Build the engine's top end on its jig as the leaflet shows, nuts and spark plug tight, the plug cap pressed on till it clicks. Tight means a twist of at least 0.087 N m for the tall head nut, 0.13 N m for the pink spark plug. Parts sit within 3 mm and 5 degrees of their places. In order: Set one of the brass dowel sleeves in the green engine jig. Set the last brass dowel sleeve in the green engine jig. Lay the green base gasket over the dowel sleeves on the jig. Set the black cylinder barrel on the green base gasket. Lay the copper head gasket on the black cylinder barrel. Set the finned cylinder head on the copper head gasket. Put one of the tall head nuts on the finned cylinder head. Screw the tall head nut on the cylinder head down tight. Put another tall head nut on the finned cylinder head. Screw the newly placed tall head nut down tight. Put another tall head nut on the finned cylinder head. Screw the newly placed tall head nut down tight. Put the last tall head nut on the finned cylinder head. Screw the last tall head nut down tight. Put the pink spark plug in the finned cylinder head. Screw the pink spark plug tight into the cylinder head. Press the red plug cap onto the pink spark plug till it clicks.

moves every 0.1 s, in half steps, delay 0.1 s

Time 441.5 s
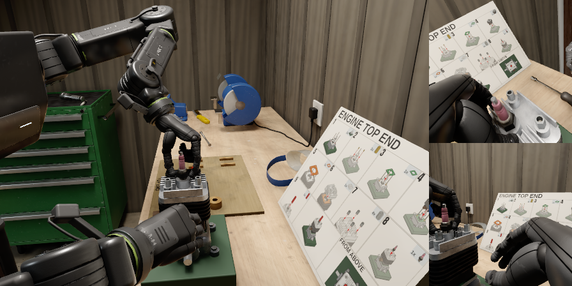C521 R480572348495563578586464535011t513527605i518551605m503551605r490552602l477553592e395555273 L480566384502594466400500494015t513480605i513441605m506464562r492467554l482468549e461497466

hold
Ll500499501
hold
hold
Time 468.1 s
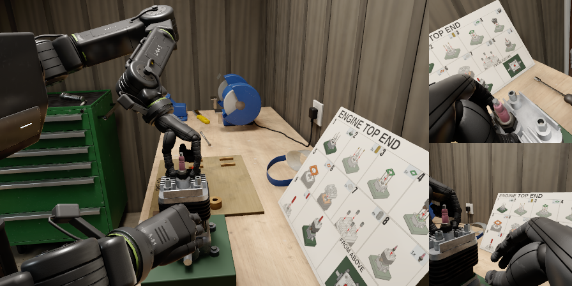C521 R480572348495563578586464535011t513527605i518551605m503551605r490552602l477553592e395555273 L480566384504594466400501491016t513480604i513441605m505463561r492466555l482467550e461498467

L496498499501458496500
Lm500500501
hold
hold
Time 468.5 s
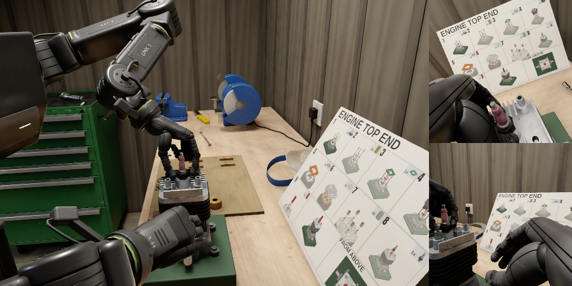C521 R480572347495563578586464535011t513527605i518551605m503551605r490552602l477553592e395555273 L480566384512594467404503473016t513480604i513441605m506463562r492466555l482467550e462495460

L498498502
hold
L498498500500502500500t500495500i500505500
L496500499500504500500e497488495
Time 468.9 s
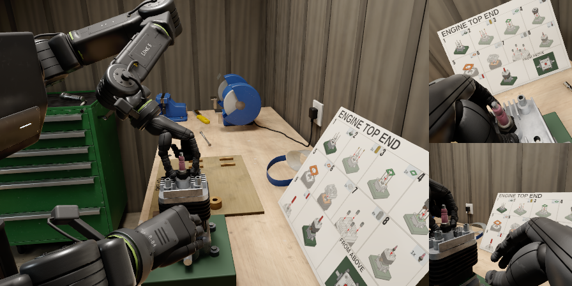C521 R480572347495562578586464535011t513527605i518551605m503551605r490552602l477553592e395555273 L480566384512594468404503474014t513479605i513442605m506463562r492466555l482467550e462495460

L498500502500506500500t499495500i500505500e495484495
L498500502500506500500t500501500i501505500
L500498502500522500500t500498499i501503499
L502500502500552500500t500491498i501508498m500500499r500500499l500500499
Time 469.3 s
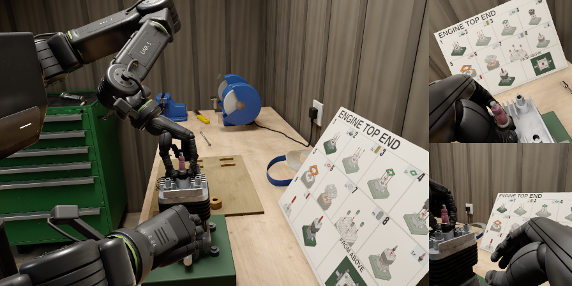C521 R480572347495562578586464535011t513527605i518551605m503551605r490552602l477553592e395555273 L480566384510594467402503478010t513477604i513446606m506463562r492466555l482467550e461493460

L502500502500588500500t501485496i502514495m500500497r500500497l500500498e471504586
L504500503500620502500t501484495i502516494l501500498
L504498503500622500500t501484495i503516494m500500497l501500498
L504496501496594499500m500500497r500500498l501500498
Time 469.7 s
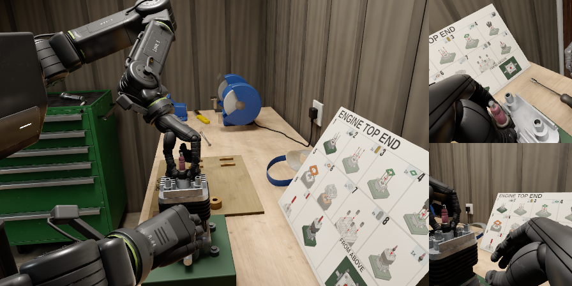C521 R480572348495563578586464535011t513527605i518551605m503551605r490552602l477553592e395555273 L480567384489594469406501535007t514474604i513447605m506463559r492466553l483467548e456493474

L502496500496562499500r500500498l500500498
L500498500496540499500m500500497r500500498l500500498
L498498500498534500500
L498498500500530500500m500500498r500500498l500499498
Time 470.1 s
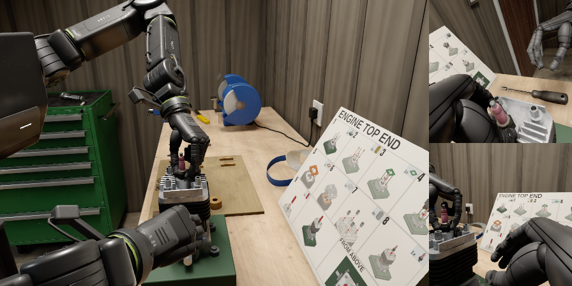C521 R480572347495563578586464535011t513527605i518551605m503551605r490552602l477553592e395555273 L480566384480594472422502562007t514474604i513447605m506463556r492466550l482467545e454488473

L500498502500530500500t500485495m500500498r500500498e495450454
L500498498500528498500
L500496498498530498500
L500498498498530500500m500499499r500499499l500499499
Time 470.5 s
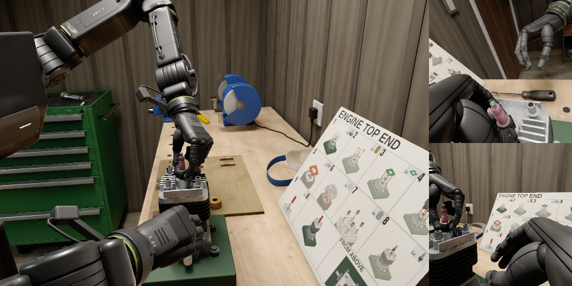C521 R480572347495562578586463535011t513527605i518551605m503551605r490552602l477553592e395555273 L480566383476594476433502574008t513475604i514448605m506463554r492466549l482466544e454483469

L500498500500544500500e524636564
L502500500502570500500
L500498498500594500500
L501498496498618502500t500483494i502514495r499499499
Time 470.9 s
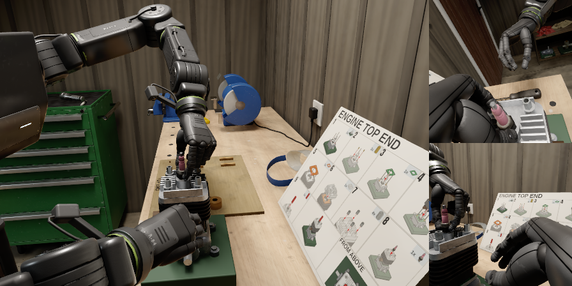C521 R480572348495563578586464535011t513527605i518551605m503551605r490552602l477553592e395555273 L481566383470594487461501592008t514476604i514448605m506462553r492465548l482465543e458505477

L499498496497632504500e548586412
L499496496495608503500
L496496497495566503500
L498496500498528502500
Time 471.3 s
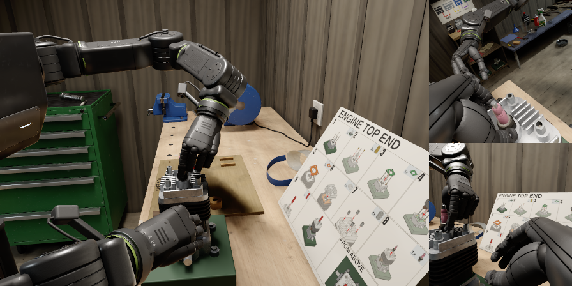C521 R480572347495563578586464535011t513527605i518551605m503551605r490552602l477553592e395555273 L481566383466594505522503598008t515475604i514448605m506462553r491465547l482465543e464516466

hold
hold
hold
L498498502500498500500t499490497i501509497
L498498502500494500500t500498500i500502500
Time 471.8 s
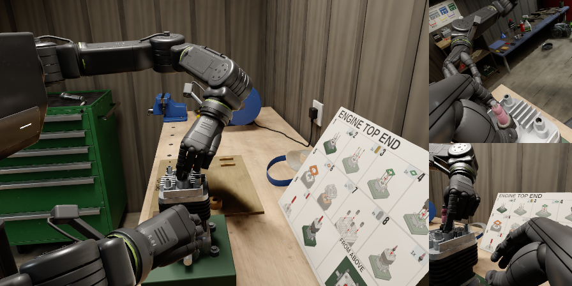C521 R480572347495563578586464535011t513527605i518551605m503551605r490552602l477553592e395555273 L480566383466594506526503597008t514475604i514447605m506462553r491465547l482465543e465517464

L498498502500492500500t500501500i500499500
L500498502500488498500t500501500i500499500
L499498504500462498500t500501500i500498500
L499498506502430498500t500502500i500497500e476474558
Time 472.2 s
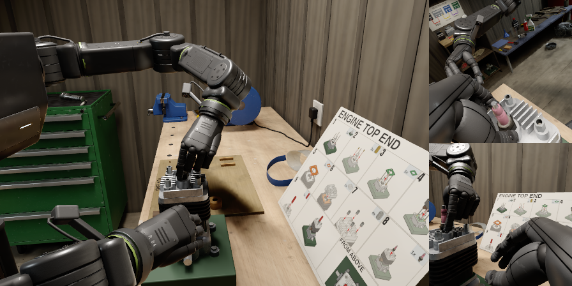C521 R480572347495563578586464535011t513527605i518551605m503551605r490552602l477553592e395555273 L481566383466594505520503598011t514478605i514446605m506462553r491465547l482465543e464516467

L496498509500400500500t500503500
L496500509500384500500e458418567
L494498509498388500500t500501500i500499500m500501502r500500501l500500501e462394537
L493496505496404499500t499500500i499499500m500501504r500500503l500501503e469382504
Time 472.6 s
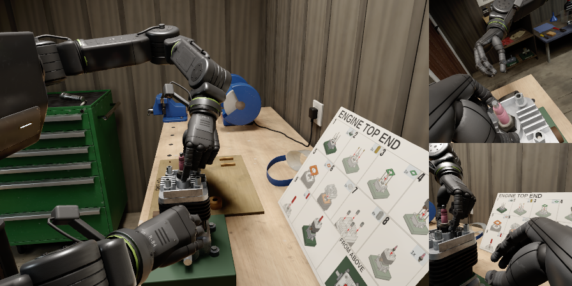C521 R480572348495563578586464535011t513527605i518551605m503551605r490552602l477553592e395555273 L481567384469594488466501594015t514480605i514443605m506462553r491465547l482465543e458505477

L491496504498420500500i499498500m500500505r500501503e477410491
L489498502498430502500t499500500m500500505r500501505l501501504e488462500
L489500502500424502500m499500505
L493500503500400500500m499500502r500501504l500501503
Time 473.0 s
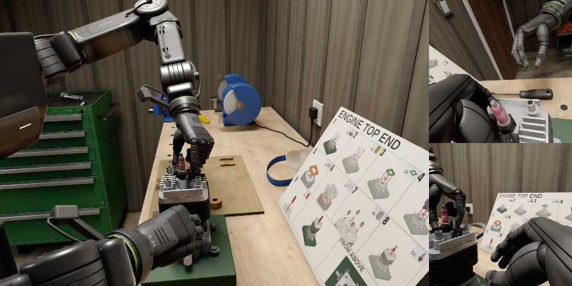C521 R480572347495562578586464535011t513527605i518551605m503551605r490552602l477553592e395555273 L480567384477594474427501568016t513480605i513441605m506463559r491466552l482467547e455495478

L495496503499372496500m500500502r500500502e533546470
L496494501499354496500r500500502e546520413
L495494497497360493500l501500501e546476373
L495494497499404494500
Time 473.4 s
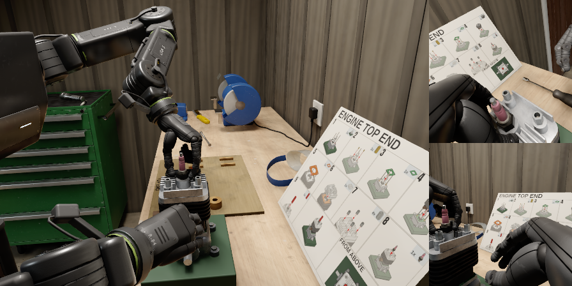C521 R480572348495563578586464535011t513527605i518551605m503551605r490552602l477553592e395555273 L480567384499594466400500505016t513480605i513440605m505463562r491466555l482468549e461499469

L496496499501450494500
hold
hold
hold
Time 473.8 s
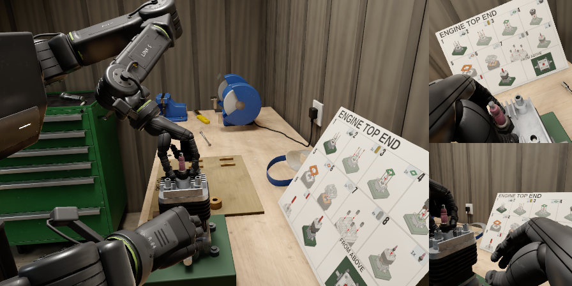C521 R480572347495562578586464535011t513527605i518551605m503551605r490552602l477553592e395555273 L480566383512594467404503474016t513480605i513440605m506463562r491466556l482467550e463497461

hold
L498500500
hold
hold
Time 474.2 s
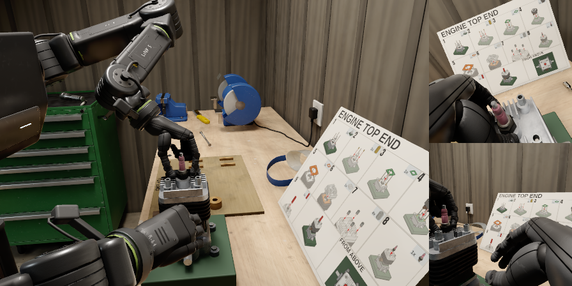C521 R480572347495563578586464535011t513527605i518551605m503551605r490552602l477553592e395555273 L480566384512594468404503474016t513480605i513440605m506463562r491466556l482467550e463497460

L498500502
hold
hold
L500500502500502500500t500499500i500501500e496488497
